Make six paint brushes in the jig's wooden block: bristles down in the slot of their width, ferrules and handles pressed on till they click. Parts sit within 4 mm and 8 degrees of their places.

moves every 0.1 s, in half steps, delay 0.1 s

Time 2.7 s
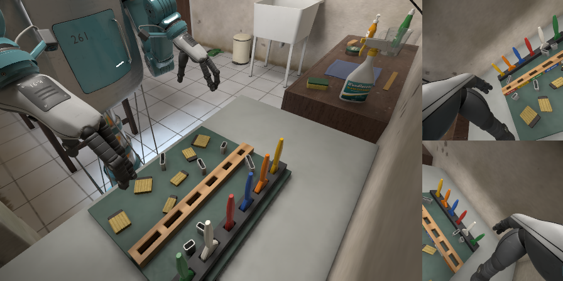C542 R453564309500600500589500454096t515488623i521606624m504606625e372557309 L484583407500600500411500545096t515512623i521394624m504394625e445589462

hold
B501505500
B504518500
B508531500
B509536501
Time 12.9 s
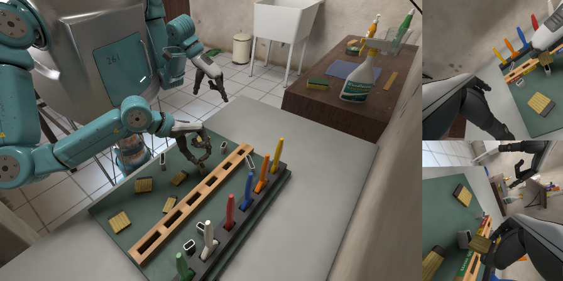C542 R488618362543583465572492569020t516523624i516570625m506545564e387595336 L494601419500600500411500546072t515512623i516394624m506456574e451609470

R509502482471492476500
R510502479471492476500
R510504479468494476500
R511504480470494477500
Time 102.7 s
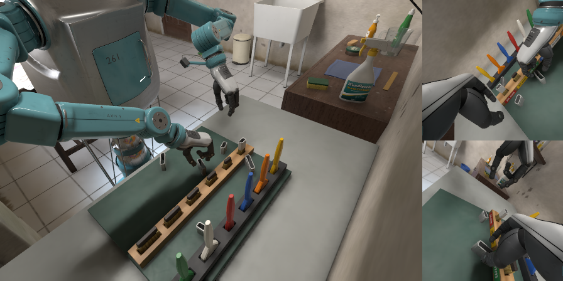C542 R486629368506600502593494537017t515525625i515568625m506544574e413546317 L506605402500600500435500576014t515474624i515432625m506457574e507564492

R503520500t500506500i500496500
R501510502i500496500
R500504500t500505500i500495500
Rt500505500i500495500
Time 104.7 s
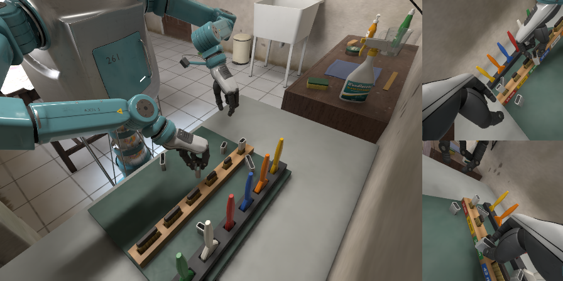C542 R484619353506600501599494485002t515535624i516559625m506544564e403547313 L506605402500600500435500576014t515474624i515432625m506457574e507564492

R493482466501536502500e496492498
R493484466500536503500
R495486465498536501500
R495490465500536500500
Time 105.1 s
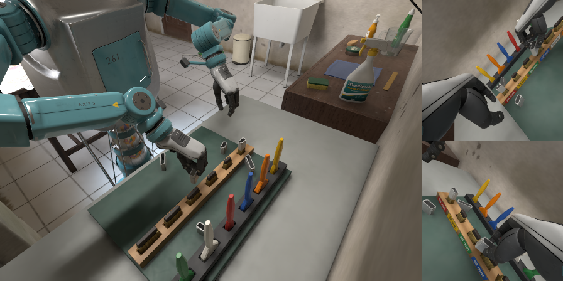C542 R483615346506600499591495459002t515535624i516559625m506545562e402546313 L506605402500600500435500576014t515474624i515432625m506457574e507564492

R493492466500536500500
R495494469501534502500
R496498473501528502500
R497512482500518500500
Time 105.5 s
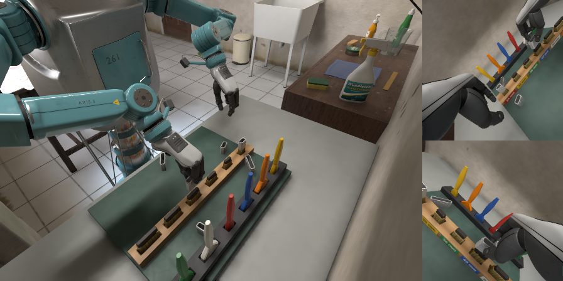C542 R482614339505600499578496438002t515535624i516559625m506545562e403546313 L506605402500600500435500576014t515474624i515432625m506457574e507564492

R498522490498512501500
R499518496
Re506496501
hold
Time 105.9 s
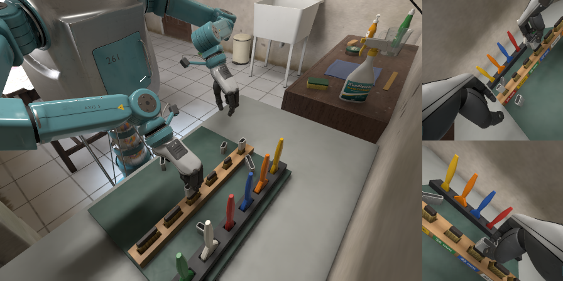C542 R482617337504600498575496434002t515535624i516559625m506545562e404548313 L506605402500600500435500576014t515474624i515432625m506457574e507564492

hold
R500500503499502498500
R500502503499504498500
R501506502
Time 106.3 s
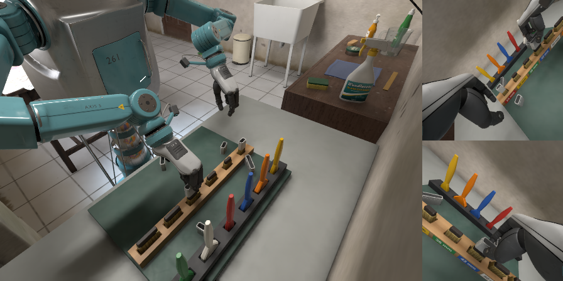C542 R481617338505600497574495433002t515535624i516559625m506545562e404548314 L506605402500600500435500576014t515474624i515432625m506457574e507564492

R500508500
R500510500
R500510500
R500506500
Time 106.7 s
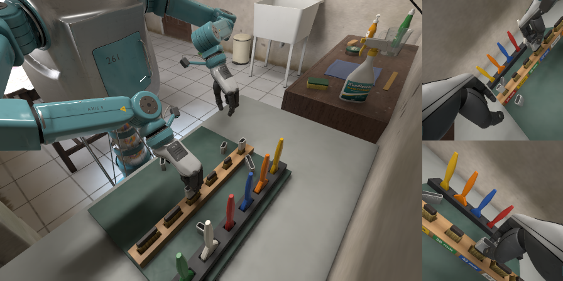C542 R482619338505600497574495433002t515535624i516559625m506545562e405549314 L506605402500600500435500576014t515474624i515432625m506457574e507564492

hold
hold
R500510500t504526488i505475488m500499501
R500520500t506540477i508462477
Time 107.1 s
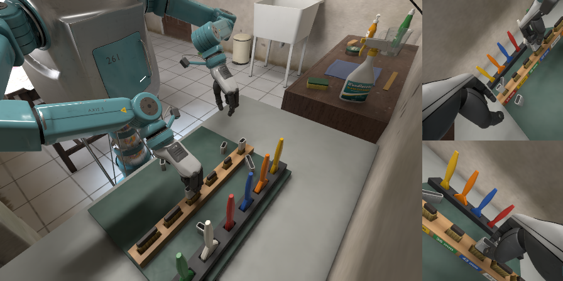C542 R482620338505600497574495433002t515535624i516559625m506545563e405549314 L506605402500600500435500576014t515474624i515432625m506457574e507564492

R500530500t507543473i509459473m500500501
R498536501t507543474i510458473
R497538502m500501500
R497532500t507541475m500500499
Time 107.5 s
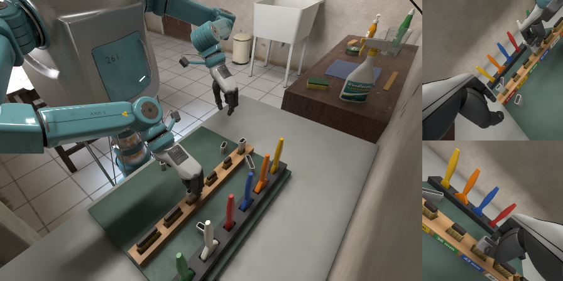C542 R482622338506600497574493433000t514539623i515561625m506545563e405551314 L505604402500600500435500576014t515474624i515432625m506457574e507564492

R497514500i510456472
R497494500t505532484i507465482
R499478498500500503500t501512496i502487496e500482497
R500468500t500500499i500501500m500500501e499478496
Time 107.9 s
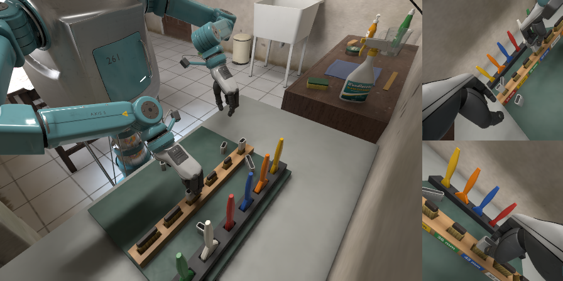C542 R482620338505600497574494433000t514537623i516561625m506545563e405550314 L506605402500600500435500576014t515474624i515432625m506457574e507564492

R498476501t500500499e498484497
R500490500
hold
Rt502503500i501492498m500499510
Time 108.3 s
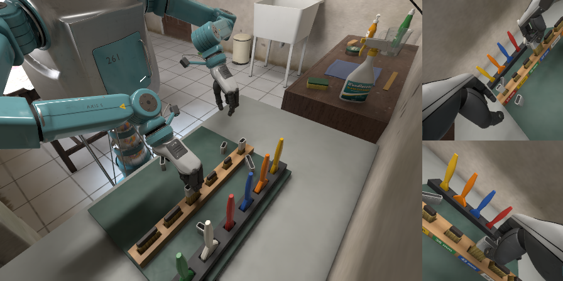C542 R481617338505600497574494433003t514536623i515563626m506545563e405548314 L506605402500600500435500576014t515474624i515432625m506457574e507564492

R500502500t503514496i503481494m500499508
R498512501499500498500t504526489i505471487m500500503
R500524503498502497500t503523490i504477490m500500498
R500524503498502497500t501508498i501493498
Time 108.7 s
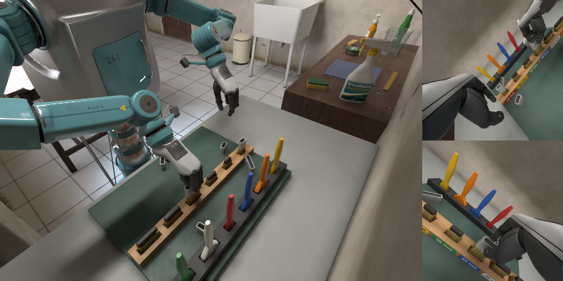C542 R481620338506600496573493432001t515536623i517560625m506544569e405549314 L506605402500600500435500576014t515474624i515432625m506457574e507564492

R500516503t500499500i499502500
R498508501499500498500t500498500i499503500
Rt500497500i499503500
Rt500497500i500503500
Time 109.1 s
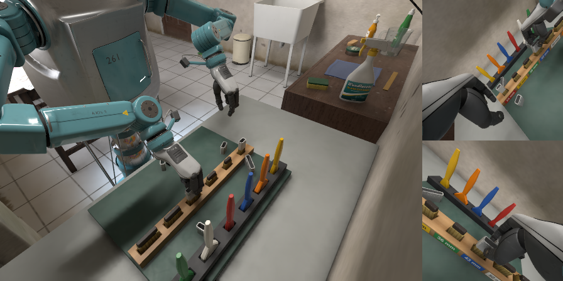C542 R481622338507600495573491432005t515534623i516563625m507544569e405551314 L506605402500600500435500576014t515474624i515432625m506457574e507564492

Rt500496500i500504500
Rt500495500m500500502
hold
R502492499t500496501m500501503
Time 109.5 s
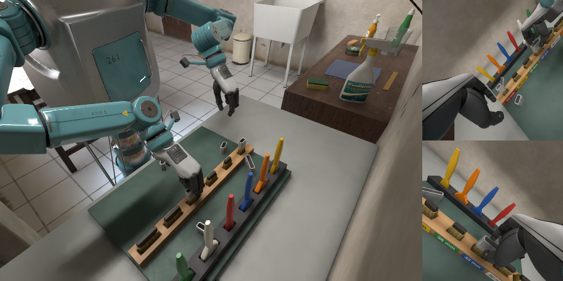C542 R481622338507600495573491432011t515529624i516567625m507543570e405551314 L506605402500600500435500576014t515474624i515432625m506457574e507564492

R502482499m500500502
R502470499m500500502
R503464500500498500500t501498500i500501500m500500502
R517468510500490500500m500500502
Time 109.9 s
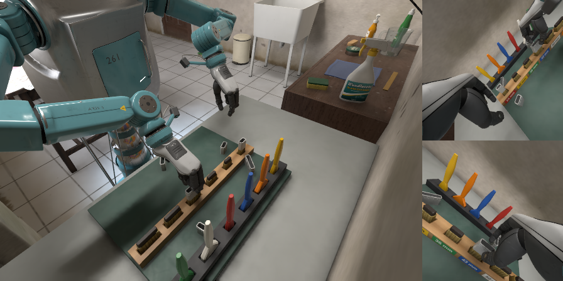C542 R482616338507600495573491432014t515526624i516568625m507544572e405548314 L506605402500600500435500576014t515474624i515432625m506457574e507564492

R534480525500480500500
R550494536501470502500e535492512
R559506542501464502500e543492516
R562512544500462500500
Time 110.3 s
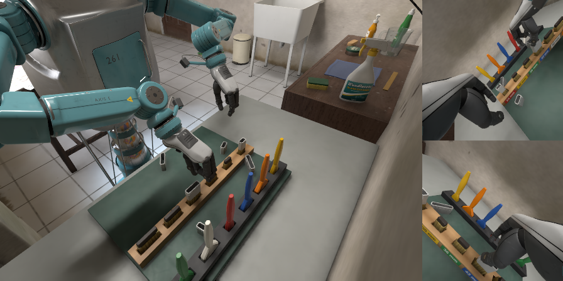C542 R491614345507600497585493448016t515525624i516568625m507543574e411547316 L506605402500600500435500576014t515474624i515432625m506457574e507564492

R564514546500462500500
R562514547500462500500
R561514545500462500500
R561514545501462502500e547498528
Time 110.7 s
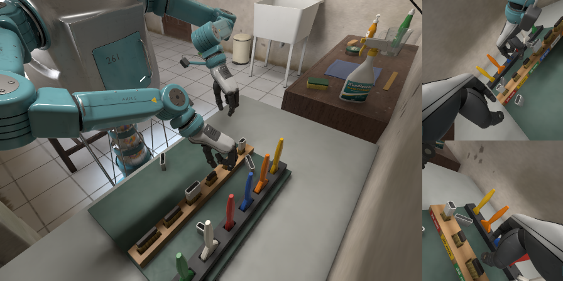C542 R505617355507600498596493474016t515525624i516568625m507543574e421548321 L506605402500600500435500576014t515474624i515432625m506457574e507564492

R561514545501462502500e550494533
R562512544500464500500e551496538
R560512544500464500500e551498542
R551512538500468500500e545498540
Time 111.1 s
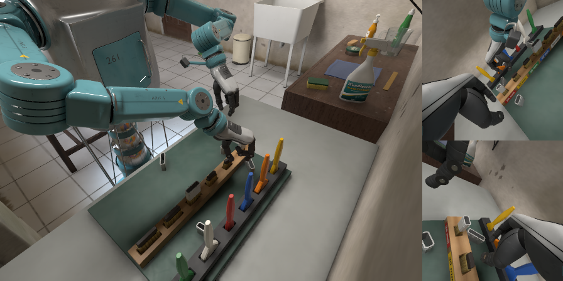C542 R517620365506600500600494502016t515525624i516568625m507543574e432547330 L506605402500600500435500576014t515474624i515432625m506457574e507564492

R539508529502476499500
R524506517502486499500
R510502508500494500500
hold
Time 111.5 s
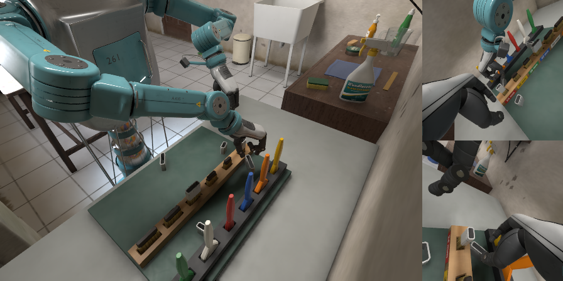C542 R523622369505600502599494514016t515525624i516568625m507543574e437547335 L506605402500600500435500576014t515474624i515432625m506457574e507564492

hold
R502512499
R504526499499500498500
R506536501
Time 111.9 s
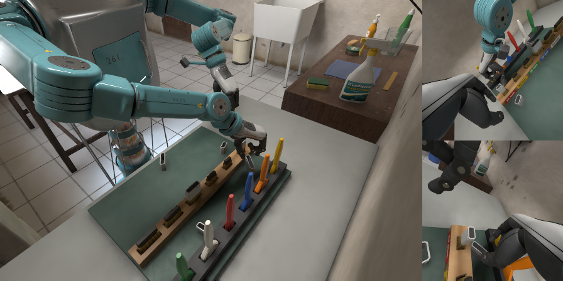C542 R524624369506600501599494514016t515525624i516568625m507543574e437549335 L506605402500600500435500576014t515474624i515432625m506457574e507564492

R503538500t500503500i500497500
R502532499t500505500i500495500
R502526499
R501516502500502500500t500504500i500495500
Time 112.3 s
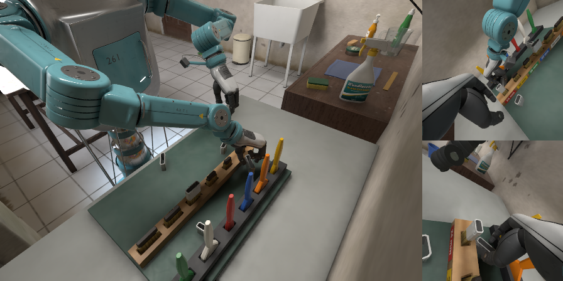C542 R524631369506600501599494514010t515529624i516565625m507543574e438553338 L506605402500600500435500576014t515474624i515432625m506457574e507564492

R500510500t500504500i500495500
Ri500495500
Rt499504500i500495500
Rt500502500i500498500
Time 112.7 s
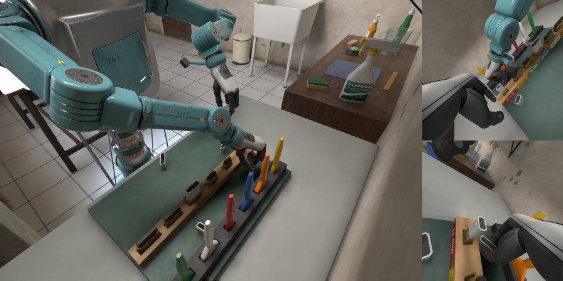C542 R524632369506600501599494513005t515532624i516560626m507544574e438554338 L506605402500600500435500576014t515474624i515432625m506457574e507564492

Rt500505499i501494498
R500498500t501511497i502489496m500500497
R503490498t502515495i503485494
R505478497m500500497
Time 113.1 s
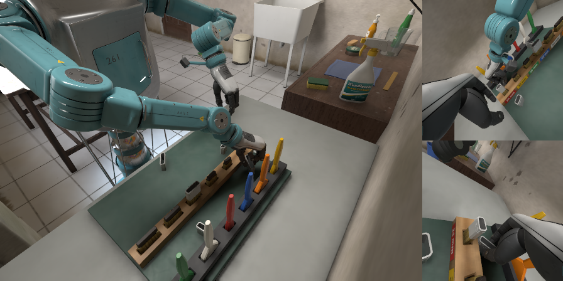C542 R525632369506600501599494513003t515533624i516558625m507544572e438554338 L506605402500600500435500576014t515474624i515432625m506457574e507564492

R502466496t502516495i502485495m500500497e500474493
R495460493500502500500m500500497e491468484
R473458475500510500500m500500497e472472463 L500500500
R449462455500518500500e452476445
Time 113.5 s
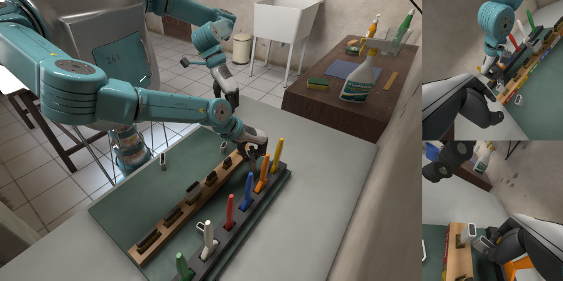C542 R523624367506600501599494510002t515533624i516558626m507544568e436548334 L506605402500600500435500576014t515474624i515432625m506457574e507564492

R433466439500524500500m500500497e435478438
R423472432501528502500e425484438
R419472430501530502500e418484442
R418474428501530502500m500500497e416486449
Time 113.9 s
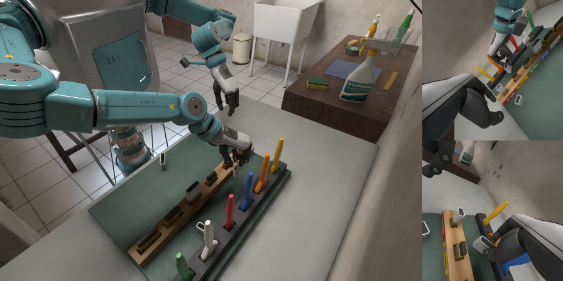C542 R507617352506600500599494490003t515533624i516558626m507544565e420545320 L506605402500600500435500576014t515474624i515432625m506457574e507564492

R418474428501530502500e416484456
R418476428501528502500e416484463
R418478428501528502500m500501499e413486470
R418482428501530502500e416490478
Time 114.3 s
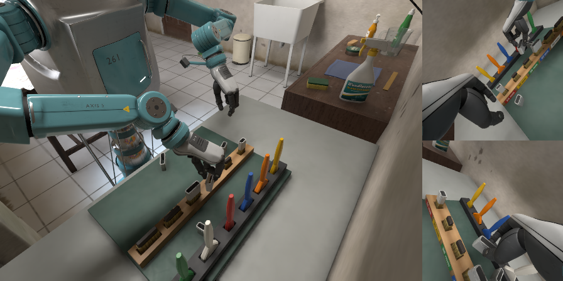C542 R490612337506600499595494469003t515533624i516558626m507544563e402541312 L506604402500600500435500576014t515474624i515432625m506457574e507564492

R417492426501530502500e415494483
R417502426500530503500
R417508426500530503500
R418512428501530502500
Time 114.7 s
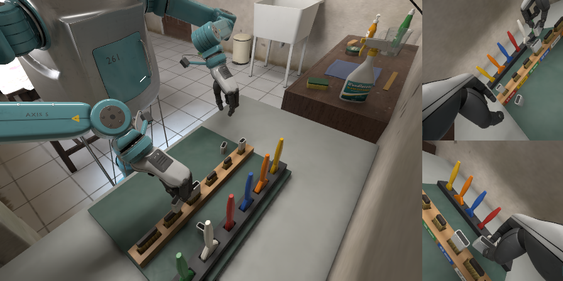C542 R472611321505600499586495448003t515533624i516558626m507545563e383541309 L506605402500600500435500576014t515474624i515432625m506457574e507564492

R425514435501528502500
R435516445501524502500
R458522464500516500500
R477528482498508501500
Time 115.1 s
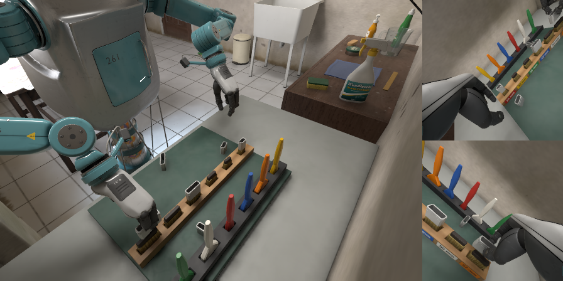C542 R458615309505600499575496434003t515533624i516558626m507545563e370542310 L506605402500600500435500576014t515474624i515432625m506457574e507564492

R493520493
R499508498
hold
hold
R503500500500504500500
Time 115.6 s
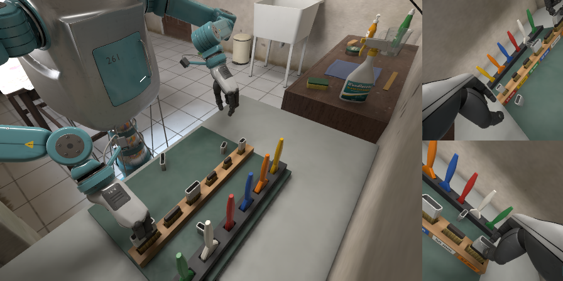C542 R457617308504600498575496434003t515533624i516558626m507545563e370543310 L506605402500600500435500576014t515474624i515432625m506457574e507564492

R503502500500506500500
R501506502
R500508500500502500500
R499510498
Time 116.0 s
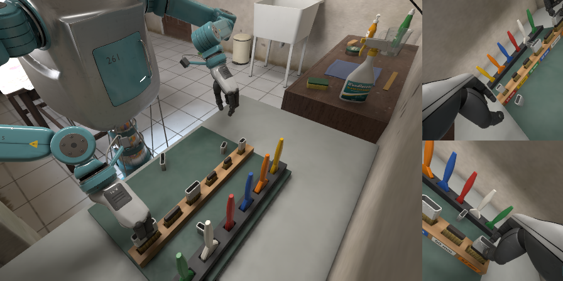C542 R458618308504600498573496432003t515533624i516558626m507545563e372543310 L506605402500600500435500576014t515474624i515432625m506457574e507564492

R500510500
hold
hold
R500500500
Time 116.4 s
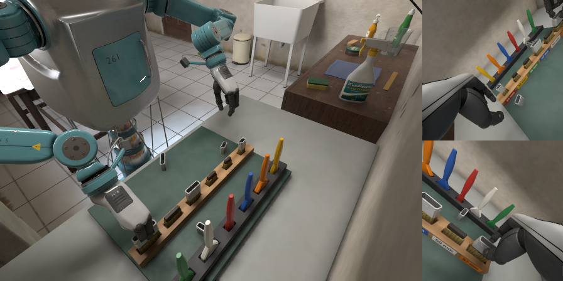C542 R458620308504600498573496431003t515533624i516558626m507545563e372544310 L506605402500600500435500576014t515474624i515432625m506457574e507564492

hold
R500502500t503521492i504481492m500500501
R500510500t505534484i507468483
R500518500t507544474i509459472
R500530500i507458471e513500498
R497538500e516504499
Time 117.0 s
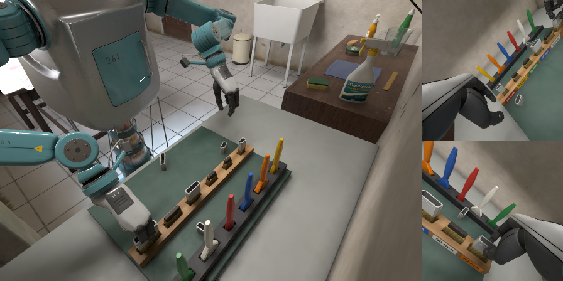C542 R458621308505600498573495432001t515535624i516557625m507545563e373544310 L506604402500600500435500576014t515474624i515432625m506457574e507564492

R494540499t507543475i510457471m500500499e510512500
R494534499e506514501
R496512498e500502500
R496494498t505533484i507465481
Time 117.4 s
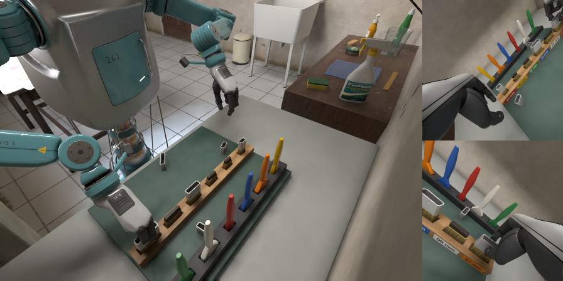C542 R458622309505600497573494432000t514537623i516559625m507545563e374544310 L506605402500600500435500576014t515474624i515432625m506457574e507564492

R496478498t501512496i502487496
R499468498t500500499i500501500
R501474502t500499500i500501500
R500490500i500501500
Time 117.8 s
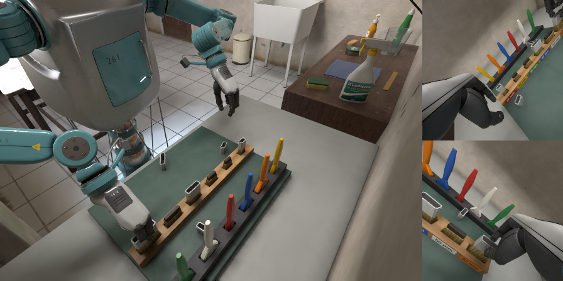C542 R458618308504600498573495431003t513534623i516561626m507545563e372543310 L506604402500600500435500576014t515474624i515432625m506457574e507564492

hold
hold
R498514501499502498500t501501499i500500499
R498526501497506495500t501499499i500502499
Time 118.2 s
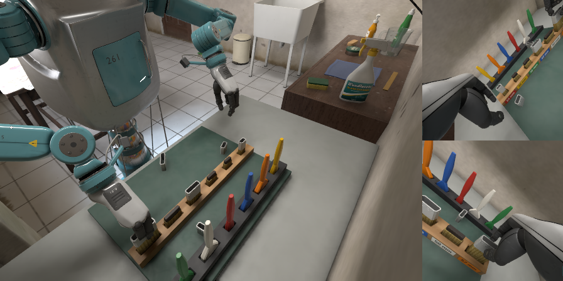C542 R458618308504600498573495431005t513533624i516561626m507545563e372543310 L506604402500600500435500576014t515474624i515432625m506457574e507564492

R501526502t501493500i499507499m500501503
R501516502498504497500t501492500i499508499m500499504
R500508500t501494501i499504500m499499508
Rt501498501m499499504
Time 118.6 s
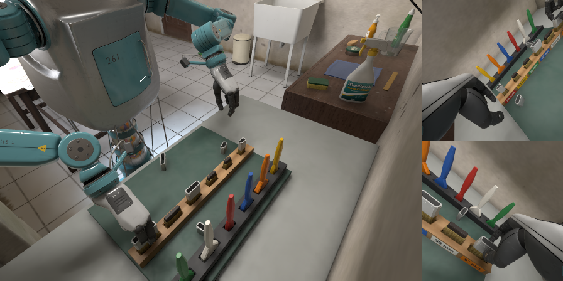C542 R458622308507600496570492429014t514527623i515568625m507545566e373545310 L506605402500600500435500576014t515474624i515432625m506457574e507564492

Ri500499501m500501504
Rm500500502
R501498502m500500502
R498490501m500500502
